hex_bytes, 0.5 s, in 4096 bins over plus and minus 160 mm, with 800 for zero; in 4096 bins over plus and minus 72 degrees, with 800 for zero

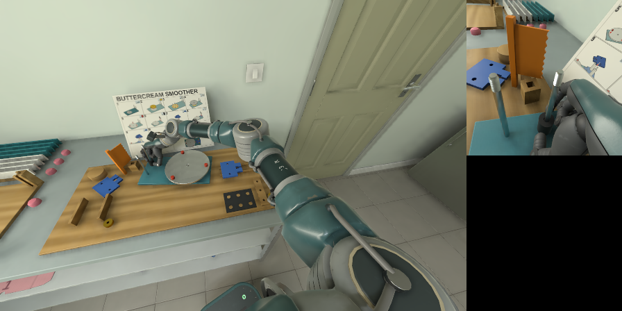R -362 520 449, -26 87 -41, -88 -4 48, 19, tips 17 23 107, 17 70 108, 7 44 68, -10 42 59, -22 41 53. Base. Head -29 46. Camera 550, 0 72 69, 100 0 0

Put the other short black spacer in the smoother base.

8CE80F693800800800CE28038087F47FD7F37F37F67FB83D8017FE82380A7EA824800800800800800
